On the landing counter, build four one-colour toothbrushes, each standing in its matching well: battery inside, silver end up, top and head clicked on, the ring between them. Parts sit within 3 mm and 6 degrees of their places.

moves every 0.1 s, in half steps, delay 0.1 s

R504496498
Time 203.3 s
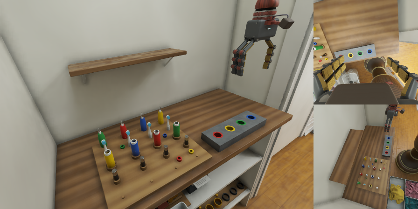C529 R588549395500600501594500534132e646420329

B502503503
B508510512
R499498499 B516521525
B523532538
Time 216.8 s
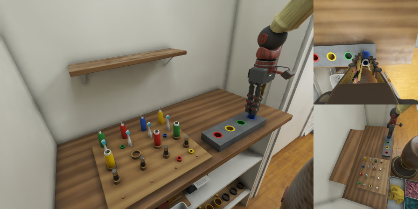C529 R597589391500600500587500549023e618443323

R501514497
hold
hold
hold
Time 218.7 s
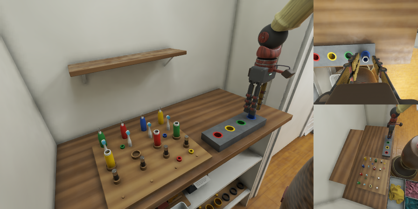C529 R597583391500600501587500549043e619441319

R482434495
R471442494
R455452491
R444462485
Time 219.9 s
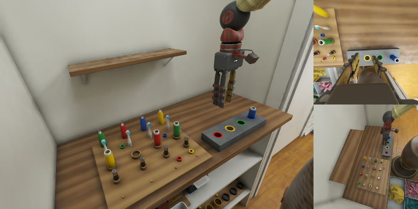C529 R550571380501600500587499549043e608441316

R388510472
R388512472
R388512472
R392512475
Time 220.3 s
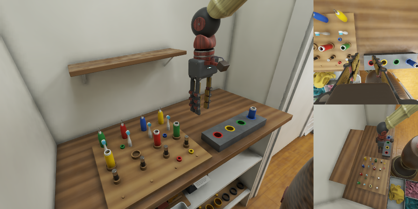C529 R530573375501600500587499550043e596445320

R404514476
R421516481
R449518487
R475520494
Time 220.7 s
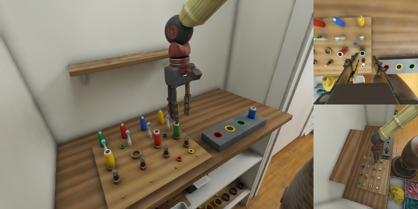C529 R513577371501600500587499550043e585449322

R493514499
hold
hold
R504498498
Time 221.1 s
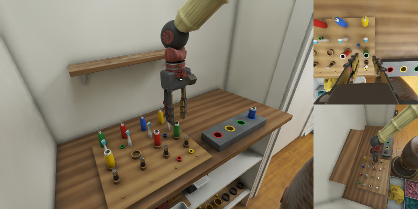C529 R511579370500600500587500550043e584450323

hold
hold
hold
R504496500
hold
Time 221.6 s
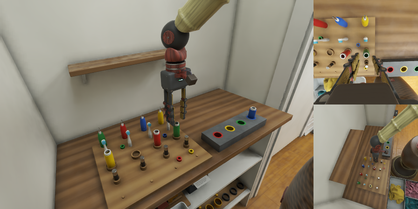C529 R512579370500600500587500550043e584450323

hold
hold
R503512505
R504526507
R504544507
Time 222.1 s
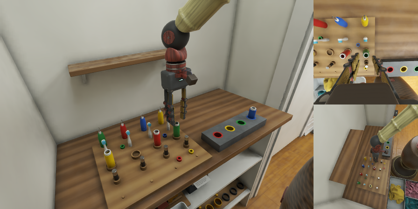C529 R512581371500600500587500550043e583451324

R503548501
R504542498
R504528498
R504514500
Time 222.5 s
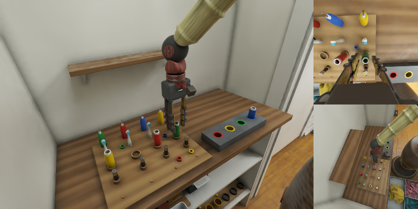C529 R512591371500600500587500550043e579454327

hold
hold
R502496499500500500460
R502496499500500500460
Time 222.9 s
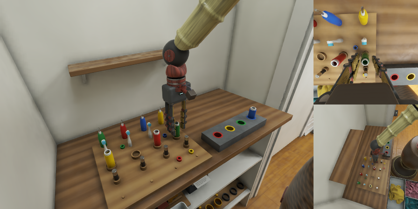C529 R512592372500600500587500550043e579455327

R502496499500500500460
hold
hold
R503496501501500502460
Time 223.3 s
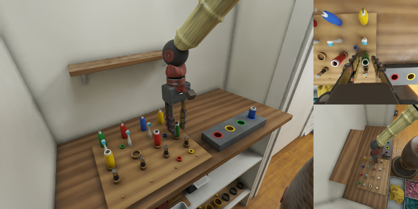C529 R512592371500600500587500550032e579455327

hold
hold
hold
hold
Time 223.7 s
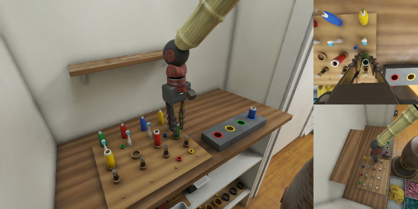C529 R512592372500600500587500550024e579455327

hold
hold
hold
hold
R504478498
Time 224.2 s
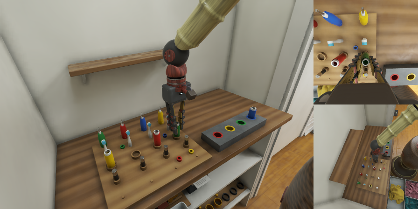C529 R512591372500600500587500550023e579455327

R508460498
R526450503
R553460508
R580472512
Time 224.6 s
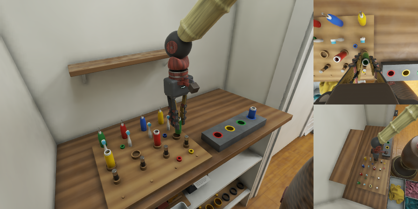C529 R516584372499600500587501550023e585450324

R601484515
R611488517499500498500
R613490518
R613490516
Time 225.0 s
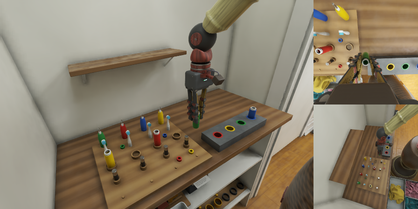C529 R540582376499600500587501549023e598445321

R613490516
R613490516501502497500
R613490518
R613492516
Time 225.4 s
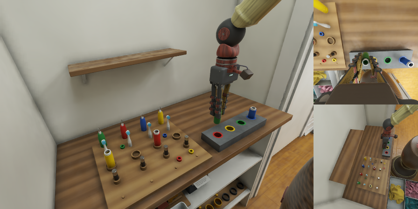C529 R562580379499600500587501549023e609442317

R608492516
R594496514
R578500513
R549508509
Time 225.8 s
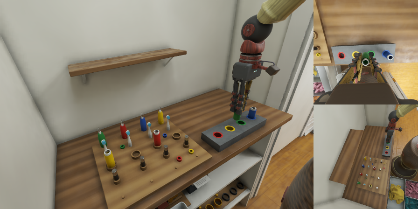C529 R579580382499600500587501549023e617441314

R527516505
R510512502
R504504498
hold
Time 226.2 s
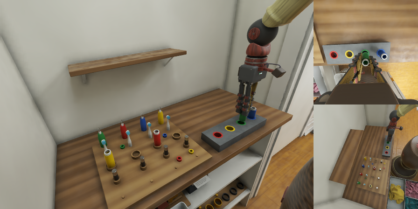C529 R582583383500600500587500549023e617441315

hold
hold
R498502501
R496508502
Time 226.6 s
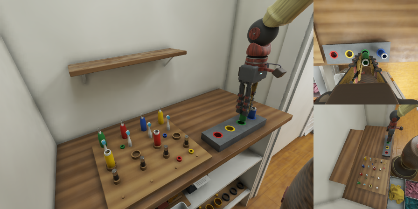C529 R582583382500600500587500549023e616441315

R496516502
R500520500
R502524499e487504524
R504524498e486504527
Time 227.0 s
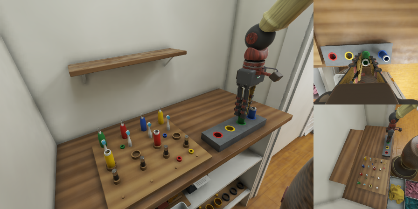C529 R581587383500600500587500549023e615442319

R502524499
R502522499
R502512499
hold
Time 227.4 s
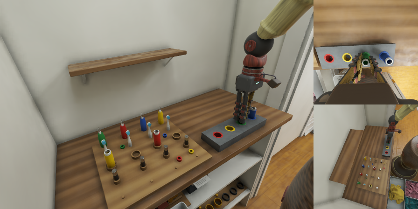C529 R581592383500600500587500549023e613443322

R502500499
hold
hold
R502498499500500500520
hold
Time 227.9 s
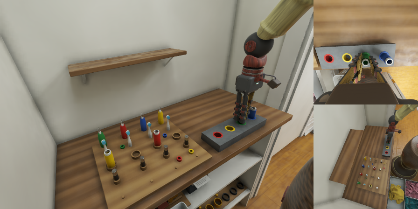C529 R581592383500600500587500549023e613443322

hold
R502496499
hold
hold
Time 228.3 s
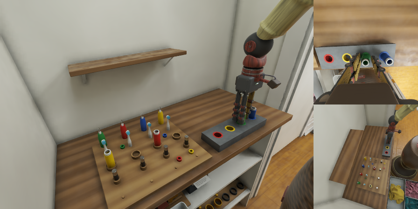C529 R581592383500600500587500549043e613443322

hold
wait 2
R502472499
R502444499
R499426498
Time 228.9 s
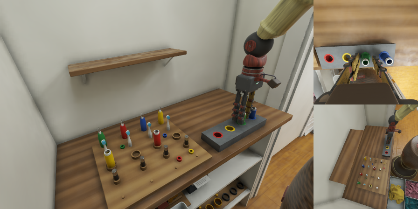C529 R581589383500600500587500549043e615442319

R495428494
R483434493
R471442492
R455450486
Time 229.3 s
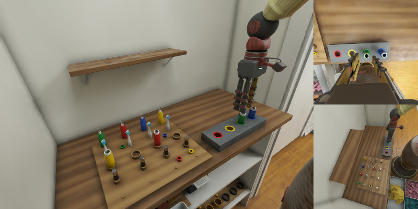C529 R579575382500600501587500549043e618439311

R443458479
R431470474
R422482472
R411492468
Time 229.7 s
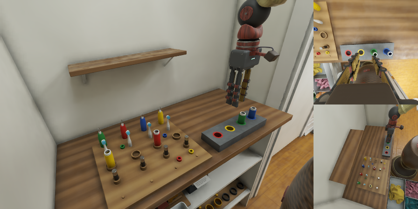C529 R566568377501600501587499549043e616438309

R400500464
R395504462
R392506462
R392506462
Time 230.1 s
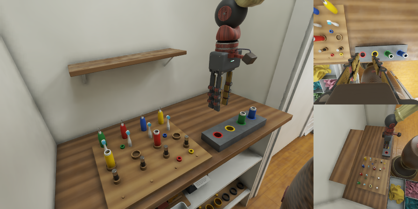C529 R543568369501600501587499549043e607440312

R394508461
R394508461
R394508461
R392506462
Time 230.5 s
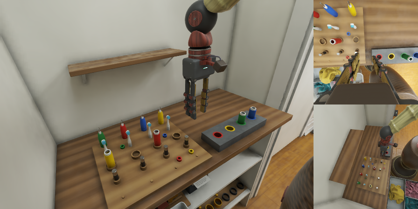C529 R521570361501600500587499549043e594443315

R392506462
R392508462
R392508462
R393508463
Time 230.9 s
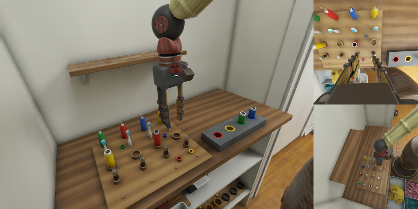C529 R501571355501600500587499549043e580449316

R393506463
R392508462
R392506462
R392508462
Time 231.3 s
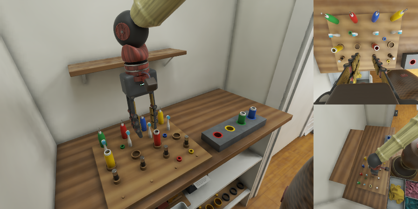C529 R479573347501600500587499549043e565457316

R396506464
R408508467499498503500
R425512474
R454518483
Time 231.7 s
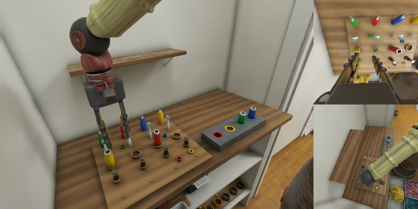C529 R458575340501600500587499549043e551467315

R478520491
R494512496
hold
hold
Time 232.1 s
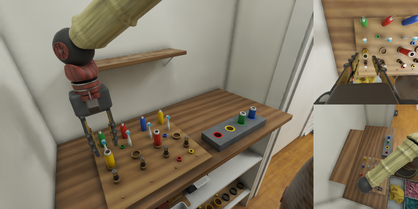C529 R453579338500600500587500549043e548470314

hold
R503516501
R503534501
R504548500
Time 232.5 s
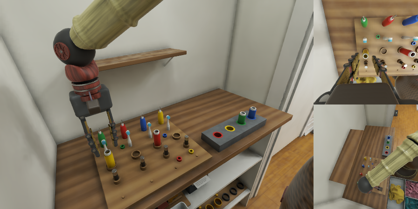C529 R453582338500600500587500549043e547471315

R503546501
R504538500
R504526498
R504510498
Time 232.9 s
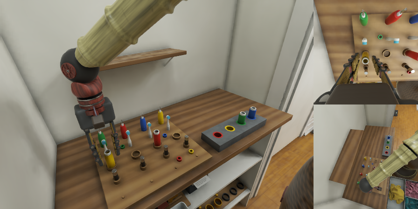C529 R453590338500600499587500549043e545474315

hold
hold
R503496501500500500460
R503496501500500500460
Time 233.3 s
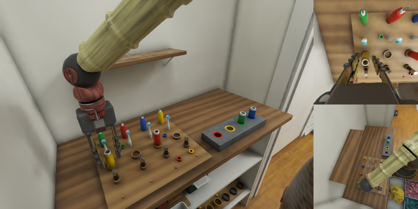C529 R453592338500600500587500549043e545475315

R502496499500500500460
hold
R504496498
R504496500501500502463
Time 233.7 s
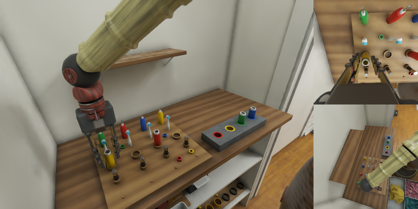C529 R453592338500600500587500549026e545475315

hold
hold
hold
hold
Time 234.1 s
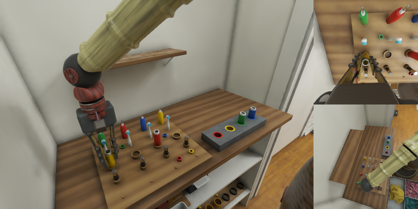C529 R453592338500600500587500549024e545474315

hold
hold
R502474499
R504452500
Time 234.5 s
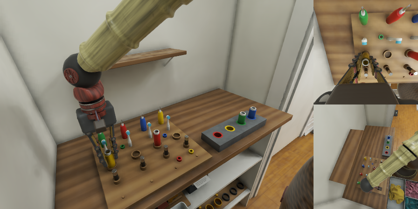C529 R453591338500600500587500549023e545474315

R513434500
R527436500
R543442501
R561450501
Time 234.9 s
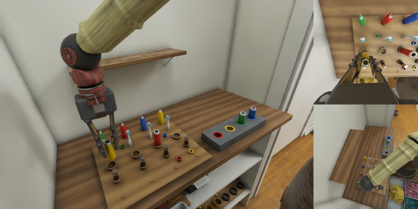C529 R457579338499600500587501549023e552466314

R582466504
R598476505
R609488509
R611494513
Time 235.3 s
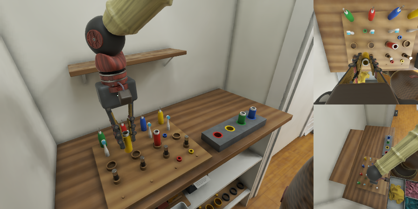C529 R475574339498600500587501549023e566456313

R613502518
R613502522
R613502527
R612502530
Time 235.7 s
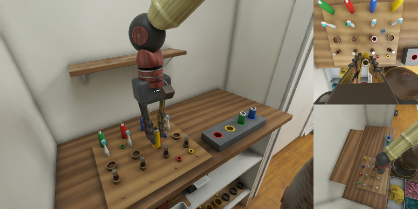C529 R501575344499600500587501549023e581448312

R613502531
R612502532
R612502534
R611502535
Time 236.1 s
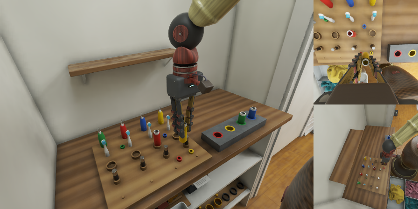C529 R523577351499600500587501549023e595443312

R610502538
R607502541
R605502546
R603502552
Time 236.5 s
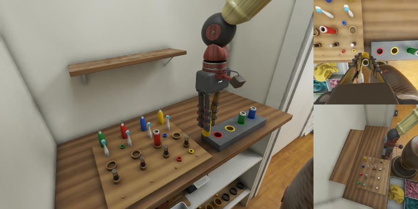C529 R544578360498600500587502549023e607441310

R601504555
R596504555
R584506553
R568508547
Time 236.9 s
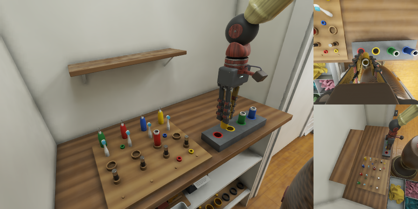C529 R562579370499600499587501549023e613440311

R544514532
R524518517
R510514506
hold
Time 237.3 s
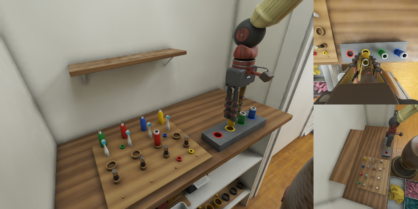C529 R566583374500600500587500549023e613441314

hold
hold
R502500499
R499506498
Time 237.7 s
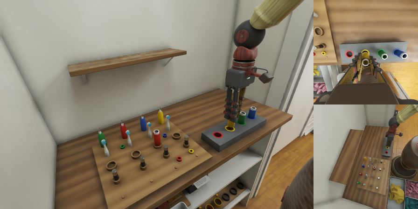C529 R566583374500600500587500549023e613441314

R499516498
R501522497
R504524498
R502522499
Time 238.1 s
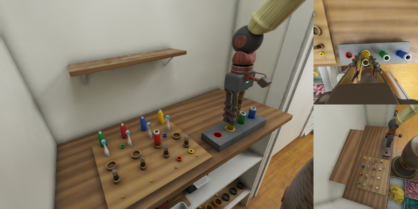C529 R566587373500600500587500549023e610442316

R504524498
R502522499
R502514499
hold
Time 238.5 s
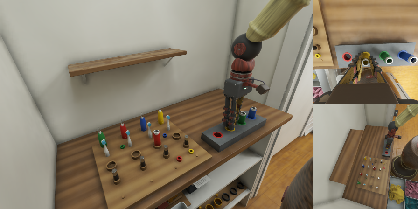C529 R566592373500600500587500549023e608444319

hold
R504498498500500500520
R502496499
hold
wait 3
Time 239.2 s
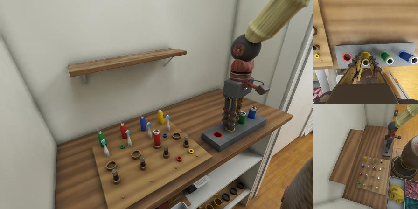C529 R566592373500600500587500549029e608444319

hold
R503498501
hold
hold
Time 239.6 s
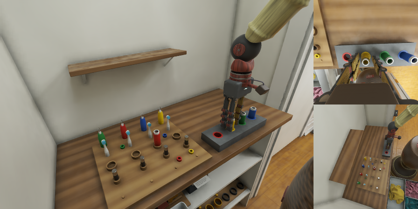C529 R566592373500600500587500549044e608444319

hold
R502470499
R502444499
R499424498
R494428496
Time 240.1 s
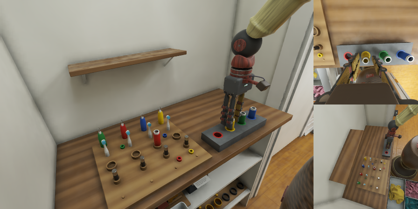C529 R566583373500600501587500549044e612441314

R481434498
R470444497
R457454494
R448464490
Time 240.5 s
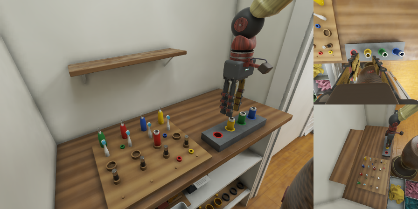C529 R561573373500600501587500549044e614439309

R435476485
R421486483
R407496483
R397504481
